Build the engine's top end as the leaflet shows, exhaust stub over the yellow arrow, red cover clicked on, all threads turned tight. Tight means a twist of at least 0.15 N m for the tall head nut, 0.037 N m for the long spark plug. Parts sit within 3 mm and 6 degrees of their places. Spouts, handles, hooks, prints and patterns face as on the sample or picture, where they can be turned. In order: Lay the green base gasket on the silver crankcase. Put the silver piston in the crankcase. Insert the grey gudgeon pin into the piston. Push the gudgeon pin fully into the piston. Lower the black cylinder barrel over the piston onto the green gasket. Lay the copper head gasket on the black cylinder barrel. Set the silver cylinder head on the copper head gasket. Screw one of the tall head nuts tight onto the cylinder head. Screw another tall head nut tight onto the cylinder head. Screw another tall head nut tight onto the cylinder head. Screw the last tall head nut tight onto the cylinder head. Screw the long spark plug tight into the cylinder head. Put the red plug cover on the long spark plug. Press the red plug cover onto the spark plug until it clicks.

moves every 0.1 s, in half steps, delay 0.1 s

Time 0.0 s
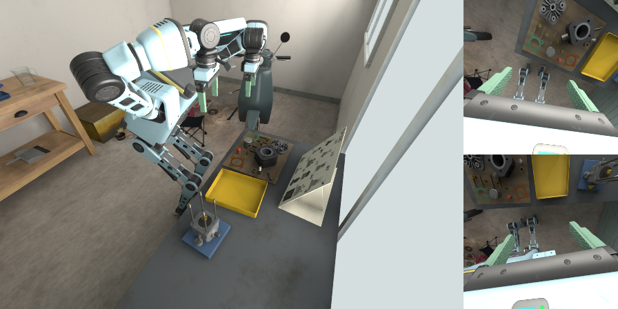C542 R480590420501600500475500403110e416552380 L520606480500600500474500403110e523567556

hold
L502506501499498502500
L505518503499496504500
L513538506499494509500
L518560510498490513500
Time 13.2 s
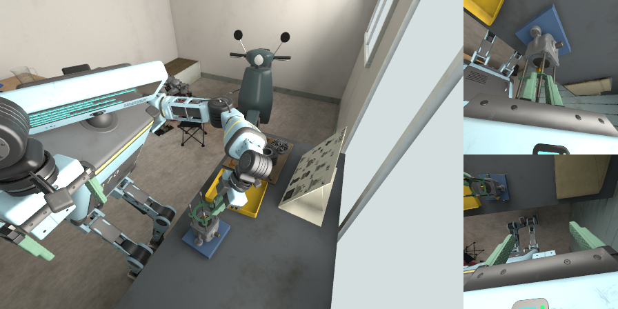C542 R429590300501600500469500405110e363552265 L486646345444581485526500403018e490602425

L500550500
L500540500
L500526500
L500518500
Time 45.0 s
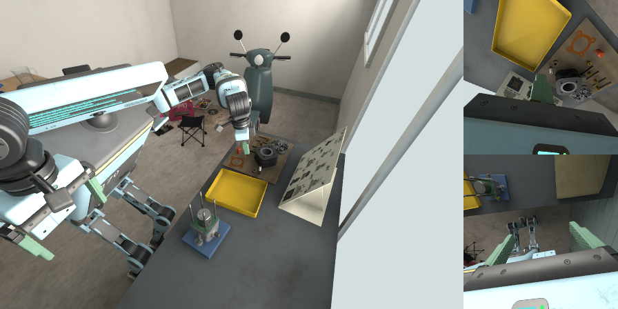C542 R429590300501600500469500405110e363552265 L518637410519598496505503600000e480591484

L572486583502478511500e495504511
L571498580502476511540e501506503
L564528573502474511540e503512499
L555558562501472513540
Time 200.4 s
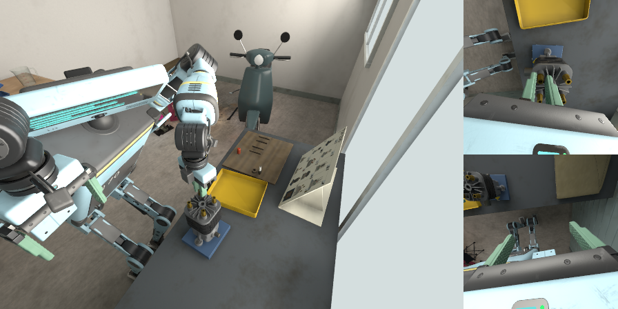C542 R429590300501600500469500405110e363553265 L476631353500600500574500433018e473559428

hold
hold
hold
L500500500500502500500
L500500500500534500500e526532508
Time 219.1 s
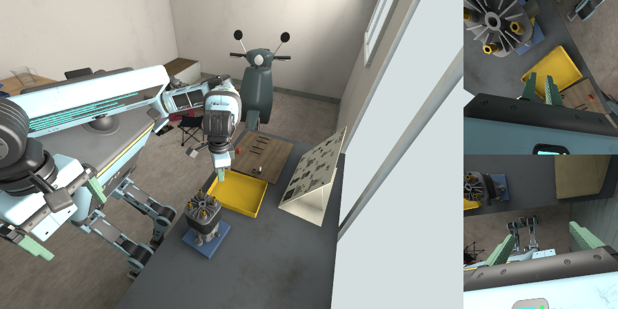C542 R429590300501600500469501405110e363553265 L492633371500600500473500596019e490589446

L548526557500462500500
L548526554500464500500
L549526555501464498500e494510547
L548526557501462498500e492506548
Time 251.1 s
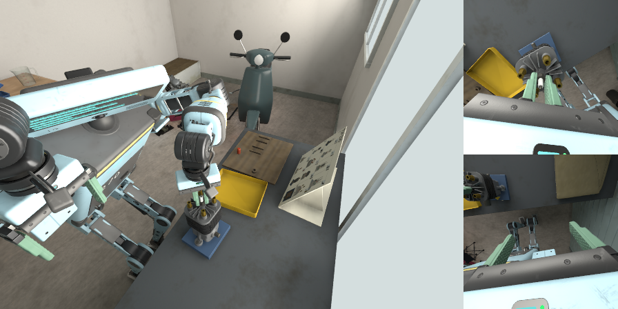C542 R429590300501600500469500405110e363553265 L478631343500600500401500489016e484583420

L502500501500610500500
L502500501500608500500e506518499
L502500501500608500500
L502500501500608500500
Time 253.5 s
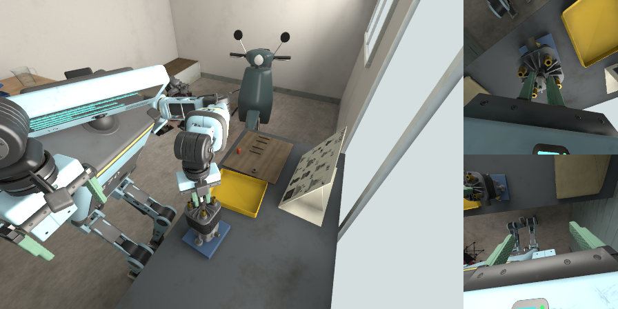C542 R429590300501600500469500405110e363553265 L479631344500600500587500550024e487594418

L500500500500392500500
L500498500500390500500
L500500500500392500500e498488506
L500500500500406500500
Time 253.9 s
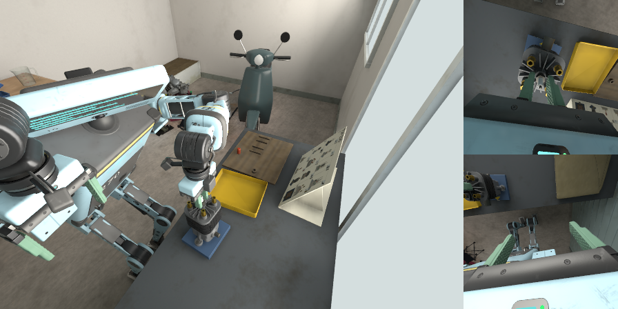C542 R429590300501600500469500405110e363553265 L478631343500600500534500594024e486592419

L500500500500432500500
L500500500500454500500
L500500500500464500500
L500500500500464500500
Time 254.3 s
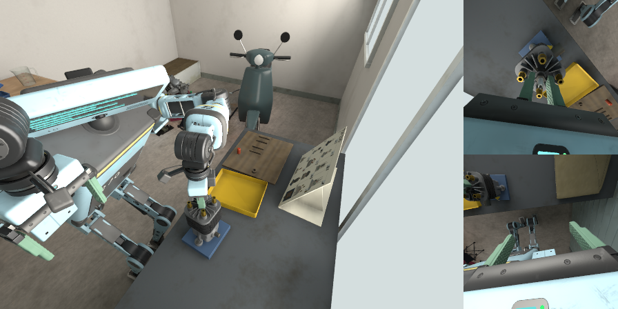C542 R429590300501600500469500405110e363553265 L479631343500600500487500599024e486591419

L500500500500464500500e497488501
L500500500500452500500
L500500500500424500500
L500500500500402500500e496484502
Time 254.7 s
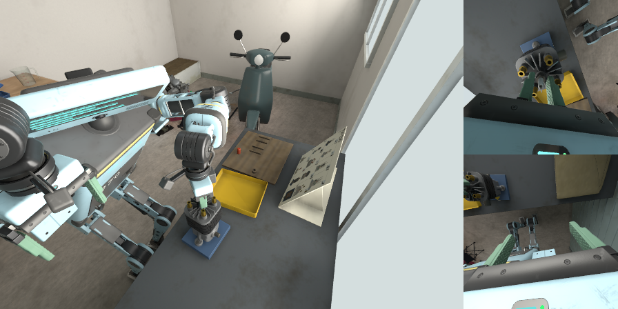C542 R429590300501600500469500405110e363553265 L479631343500600500455501589024e486589420

L500500500500392500500
L500500500500390500500
L500500500502392501500e494484501
L500500500500392500500
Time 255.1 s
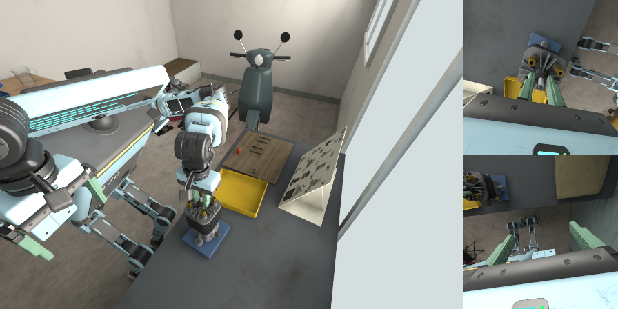C542 R429590300501600500469500405110e363553265 L479631344500600500405500530024e485586420

L500500500500392500500e493478503
L500500500500392500500
L500498500500392500500
L498500499500392500500e490476500
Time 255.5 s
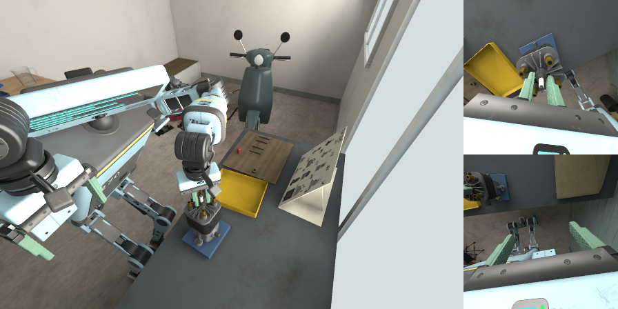C542 R429590300501600500469500405110e363553265 L478631343500600500417500444024e483581421

L500500500500390500500
L500500500500390500500
L500500500500392500500e489476502
L501500498500392500500
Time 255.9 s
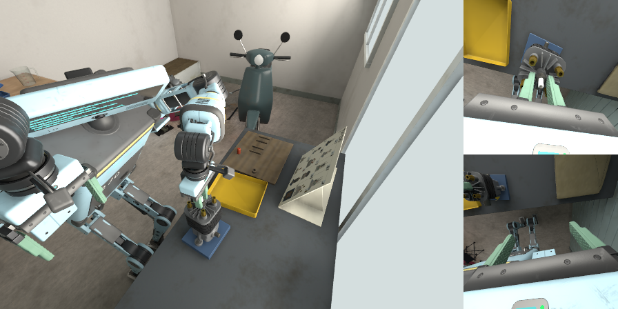C542 R429590300501600500469500405110e363553265 L479632343500600500483500401024e481576421

L500498500500390500500e486472500
L500500500500392500500
L500500500500392500500e484472499
L500500500500412500500
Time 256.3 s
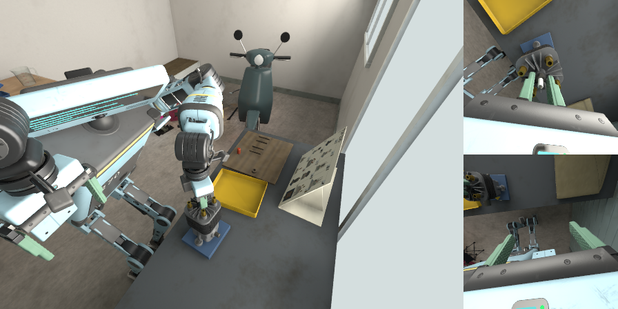C542 R429590300501600500469500405110e363553265 L479631343500600500551500414024e479572421

L500500500500454500500
hold
L500500500
L500498500498500499489
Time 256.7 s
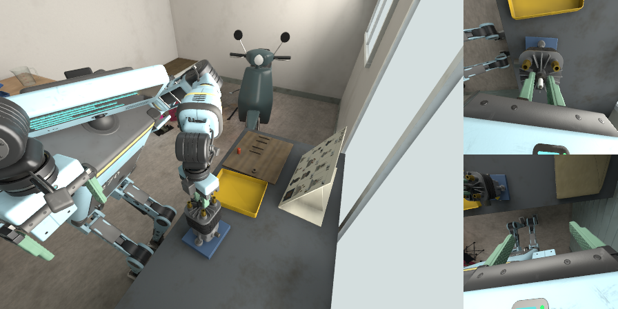C542 R429590300501600500469500405110e363553265 L479631343500600500575500434024e477569420

hold
L500500500
hold
L500500500500522500500
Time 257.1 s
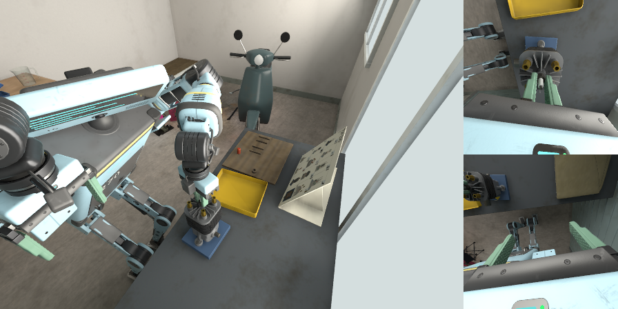C542 R429590300501600500469500405110e363553265 L479631344501600499575499434016e477569421

L500500500500564500500
L500500500500596500500e513522499
L500500500500606500500
L500500500500608500500
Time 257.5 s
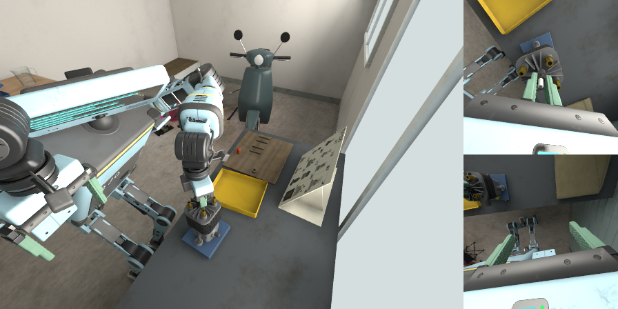C542 R429590300501600500469500405110e363553265 L479631343501600499533499406016e479572421

L500500500500500500500e500500500
hold
hold
L500500500500500500494
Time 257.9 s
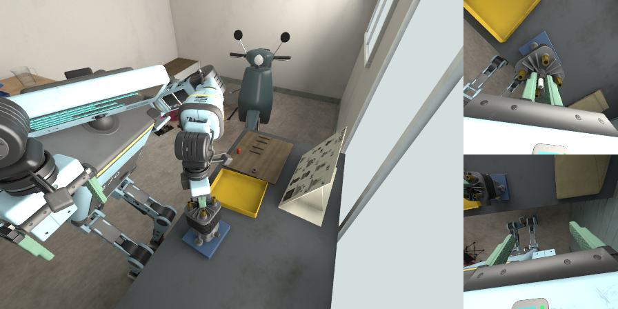C542 R429590300501600500469500405110e363553265 L479631343501600499525499403018e480573421

hold
hold
L498500499500506500500
L498500499502516501500
L497500501502520501500
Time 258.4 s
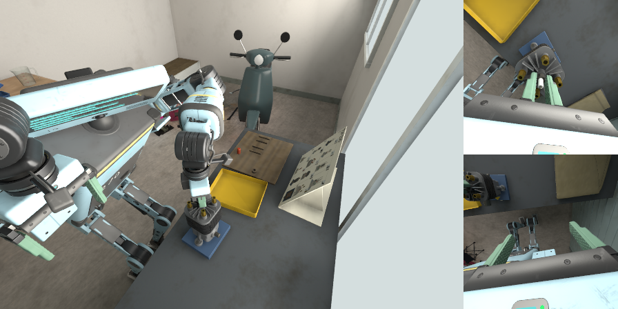C542 R429590300501600500469500405110e363553265 L479631343501600500522499402018e480573421

L497500501500518500500
L497500501500512500500
hold
hold
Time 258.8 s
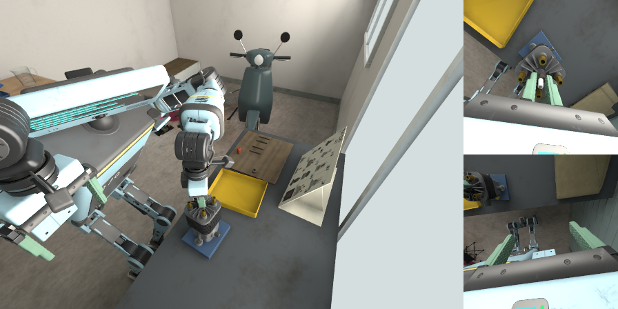C542 R429590300501600500469500405110e363553265 L479631343501600499511499401018e480574421

L497500501502510501500
L497502501502518501500
L497502501500520500500
L497500501500516500500
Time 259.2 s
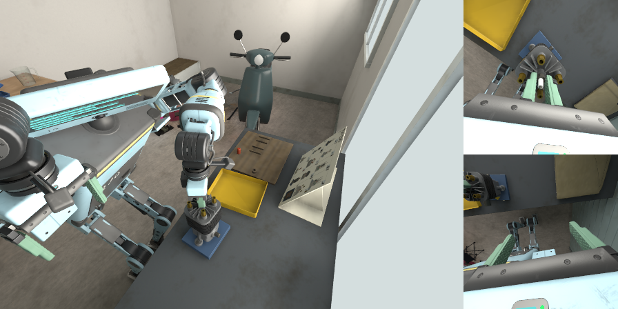C542 R429590300501600500469500405110e363553265 L479631343501600500503500400018e481575421

L497500501502510501500
hold
hold
L497500501500504500510
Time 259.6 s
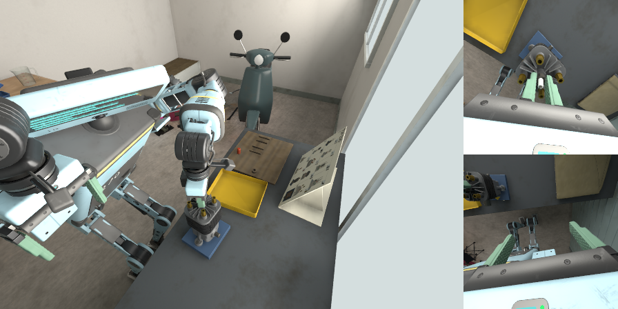C542 R429590300501600500469500405110e363553265 L479631343500600500498500400018e481575421

L497500501500504500508
hold
hold
hold
L500488500
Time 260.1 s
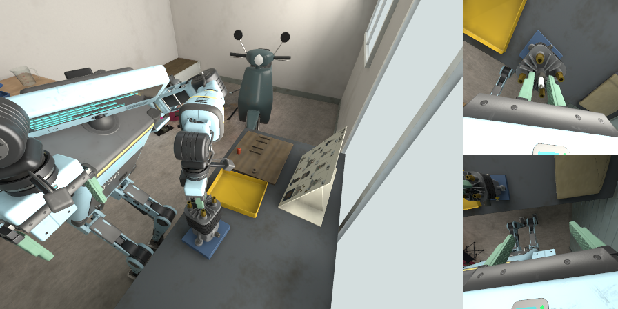C542 R429590300501600500469500405110e363553265 L478631343500600500497500400026e481576421

L500472500
L502448504e487474501
L504432515500496500500e485464511
L512444547500486500500
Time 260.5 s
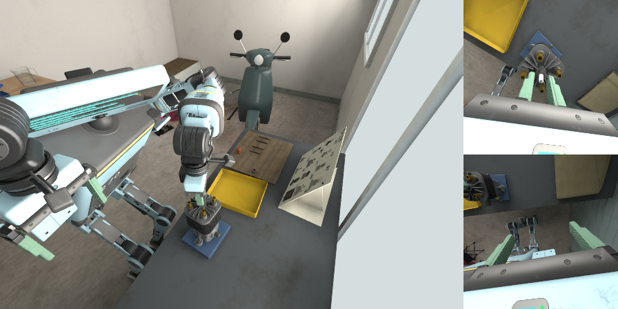C542 R429590300501600500469500405110e363553265 L479623344500600500497500400026e479571422

L521472580500476500500
L527498596500472500500
L527516596500470500500e523522593
L527528596502468501500
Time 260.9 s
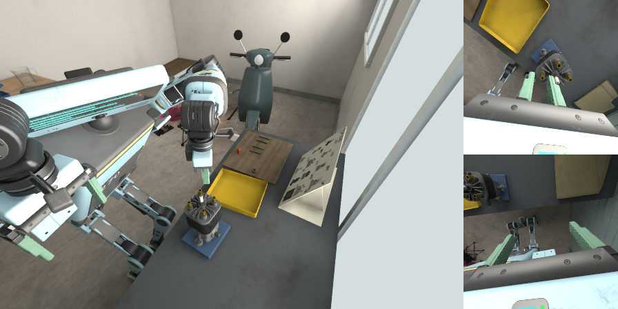C542 R429590300501600500469500405110e363553265 L482618358501600499512499401026e481569435

L527536598502466501500
L527540598500464500500
L526544597500466500500
L526544597502468501500e489524594
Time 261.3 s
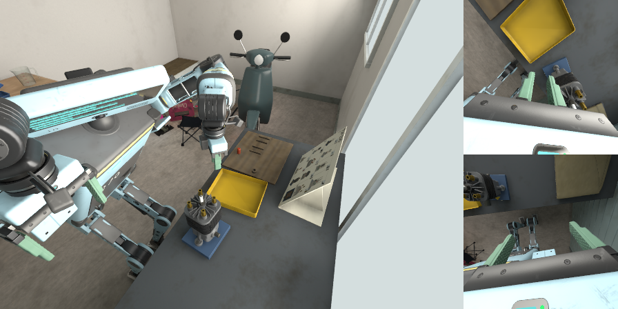C542 R429590300501600500469501405110e363553265 L488625379501600499536499407026e484575456

L527544596502468501500e483524592
L527544596500468500500e479528587
L526544597500468500500
L526544597500468500500
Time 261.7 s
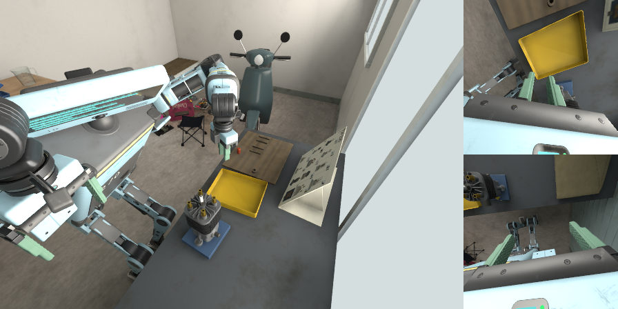C542 R429590300501600500469501405110e363553265 L495636402500600499560499420026e479583481

L527544596502468501500
L527544596502468501500
L527544598501466498500e457536570
L526544597501468498500e454532563
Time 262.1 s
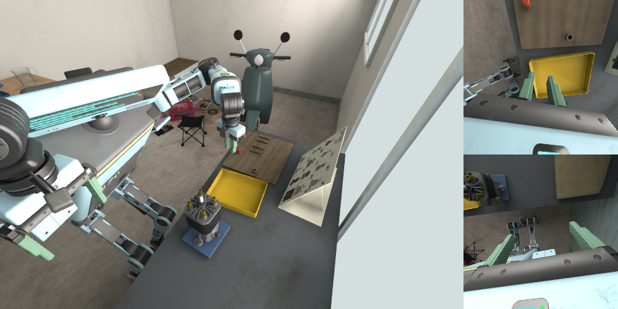C542 R429590300501600500469501405110e363553265 L500644421500600499575500434026e474590494

L525544595500468500500
L526546590500466500500
L523548583500464500500
L519548571500470500500
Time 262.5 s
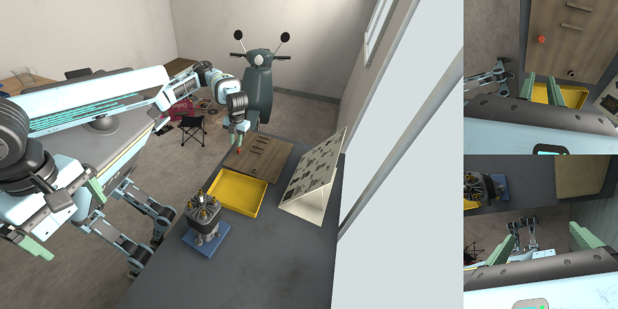C542 R429590300501600500469500405110e363553265 L505654441500600499589499455026e464598507

L515548559503476499500
L511540537503484499500
L505530518500490500500
L501516506
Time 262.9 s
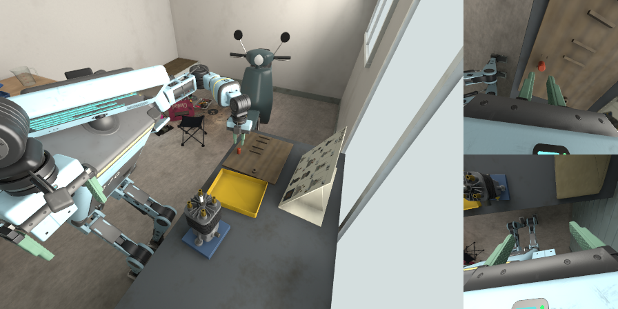C542 R429590300501600500469500405110e363553265 L509664454500600500596500472026e458604512

hold
hold
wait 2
L500512500
L500526500
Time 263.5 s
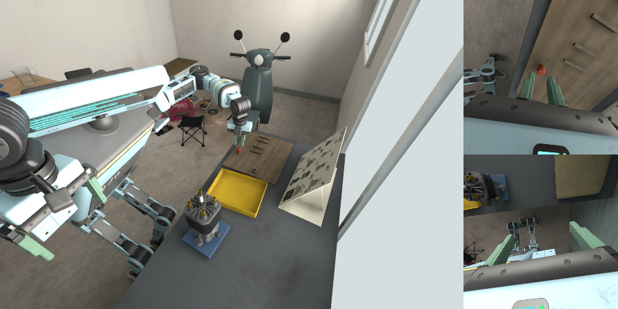C542 R429590300501600500469500405110e363553265 L509666454500600499597499474026e458605512

L500540500
L500546500e505504493
L500540500e505500496
L500526500
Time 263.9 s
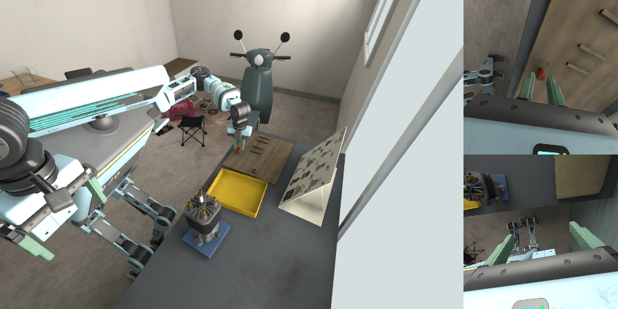C542 R429590300501600500469500405110e363553265 L509675454500600499597500474026e459606512

L500514500
hold
hold
L500498500501500498483
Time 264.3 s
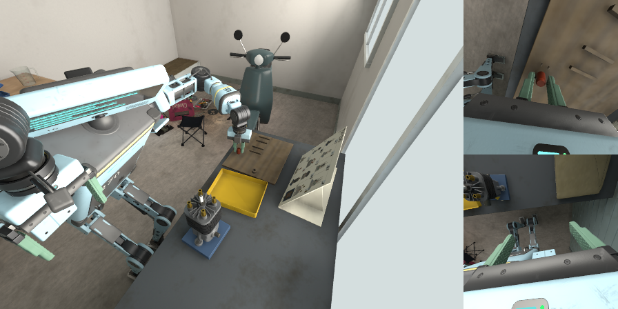C542 R429590300501600500469500405110e363553265 L509677454500600499597500474026e459606511

hold
L500500500500500500500
hold
hold
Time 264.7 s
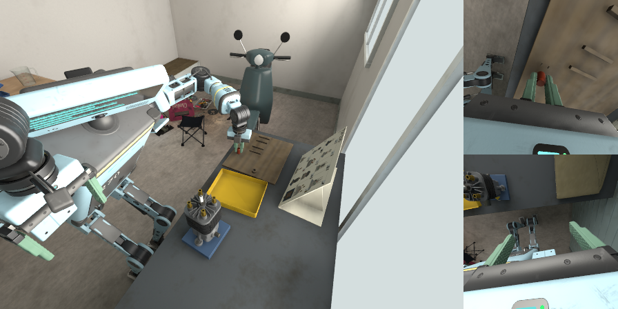C542 R429590300501600500469500405110e363553265 L509677454501600500597499474017e459606512

hold
L500486500
L499470497
L497448486500506500500
L491432470500514500500
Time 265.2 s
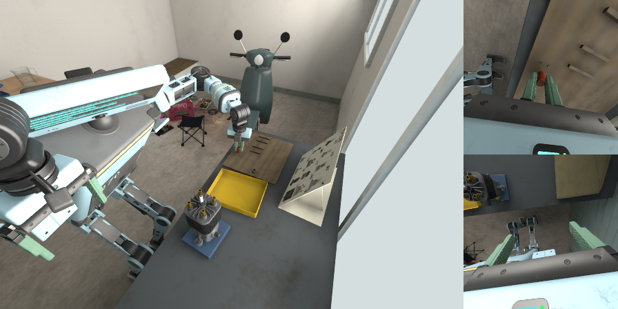C542 R429590300501600500469500405110e363553265 L509673454501600500597499474017e459605512

L485430444500522500500
L481438422500528500500e538462463
L478448408502528501500
L474452403501528503500
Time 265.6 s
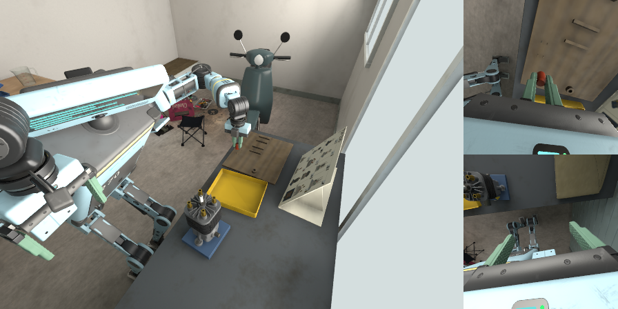C542 R429590300500600500469500405110e363553265 L506659441501600500590499457017e466598505

L473454402499526502500
L474454400498526499500e544460436
L476456401498526499500e541458429
L476456401499526502500e539458422
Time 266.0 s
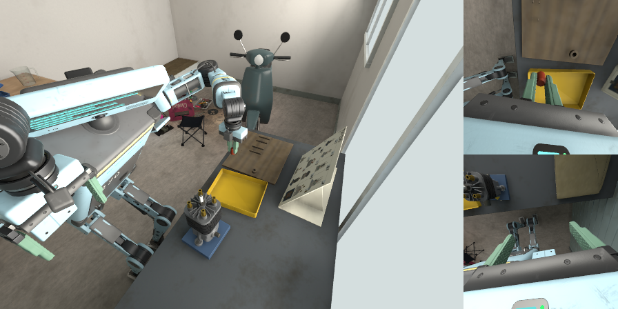C542 R429590300501600500469500405110e363553265 L500649419501600500580499440017e476589490

L476456401499524502500e535460417
L474454400500524500500e530462414
L474454400500526500500e525464410
L476456401500526500500e519468411
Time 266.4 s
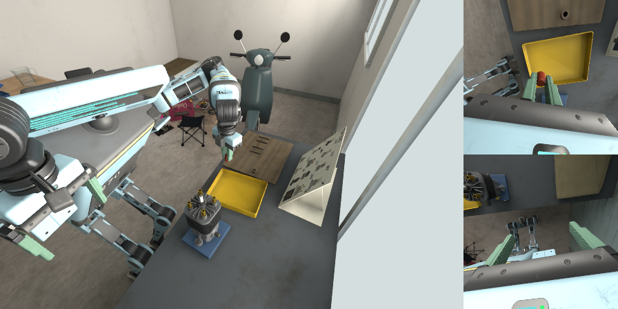C542 R429590300501600500469500405110e363553265 L495640401500600500570500428017e481583477

L476456401498526499500e513470410
L476456401498524499500e508474406
L476456401500524500500e502476405
L476456401499526502500e496478403
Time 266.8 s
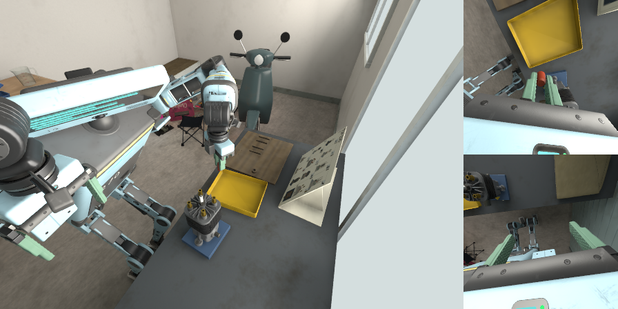C542 R429590300501600500469500405110e363553265 L489629377501600500553500415017e484575451

L476456401500526500500
L474454403498524499500
L476458408498524499500
L479464418500522500500
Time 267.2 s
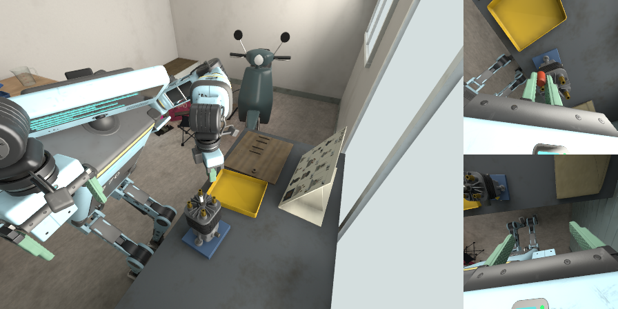C542 R429590300500600500469500405110e363553265 L484621358500600500538500407017e482572435

L486474439500514500500
L492484463498508499500e485492465
L497492483498504499500e492494487
L499498497e497496498
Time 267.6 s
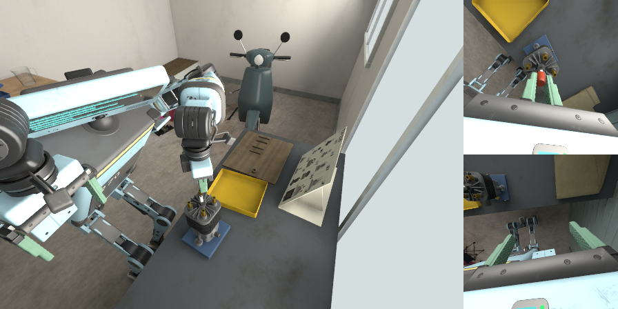C542 R429590300501600500469500405110e363553265 L480615344500600500527500404017e478571421

hold
hold
L494508498
L489518498
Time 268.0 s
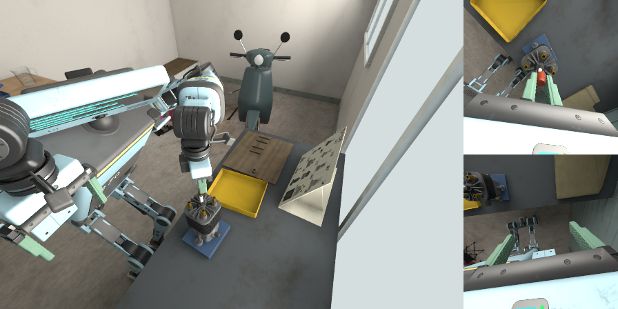C542 R429590300501600500469500405110e363553265 L480615344501600500526500404017e478570421

L489522498
L494522498
L498518499
L500516500
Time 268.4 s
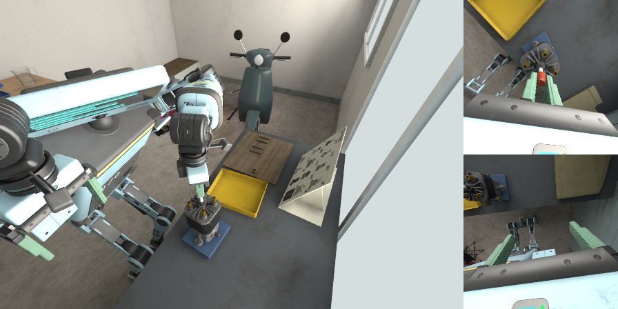C542 R429590300501600500469500405110e363553265 L478619343501600500526500404017e479572420

L500516500
L500518500
L500522500
L500526500
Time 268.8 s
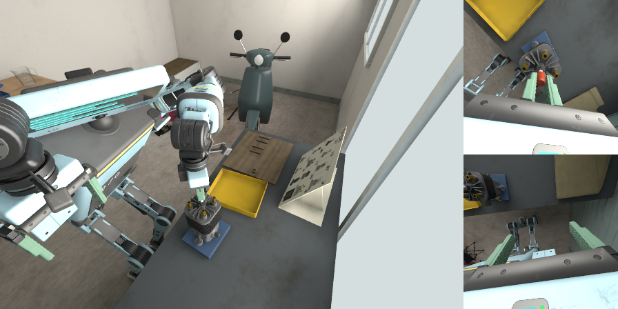C542 R429590300501600500469500405110e363553265 L478623343501600500526500404017e480573420

L500522500
L500520500
hold
hold
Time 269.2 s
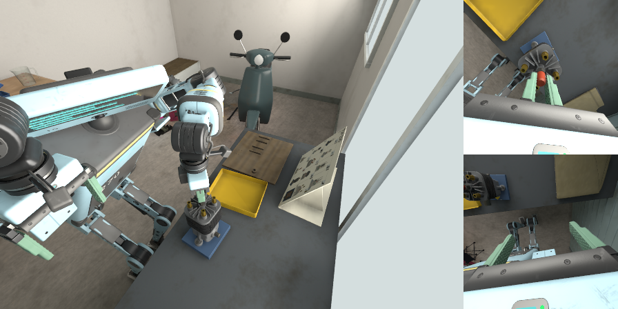C542 R429590300501600500469500405110e363553265 L478625343501600499526499404017e481575421

L500516500
L500510500
L500506500
L500502500502502501510
L500500500500500500506
L500500500500500500500
